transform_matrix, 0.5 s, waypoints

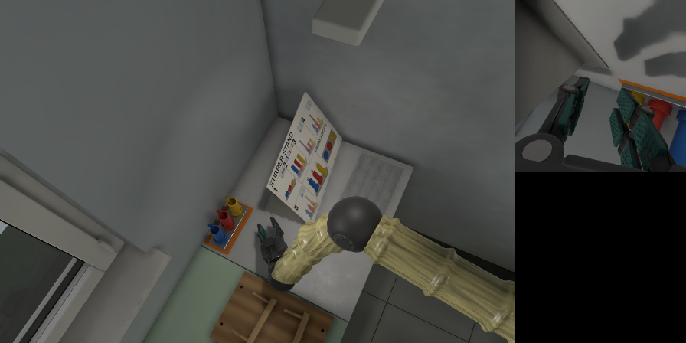R 887 -313 88, 61 -65 -46, 61 75 -25, 40. Base. Camera 528 32 1467, 33 -34 -88, -86 -49 -13
matrix: -0.502 0.610 0.614 0.887 0.127 0.754 -0.645 -0.313 -0.856 -0.246 -0.455 0.088; gripper: 0.040
base: 0.000 0.000 0.000

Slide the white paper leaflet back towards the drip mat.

matrix: -0.491 0.865 0.105 0.830 0.145 0.200 -0.969 -0.350 -0.859 -0.461 -0.223 0.115
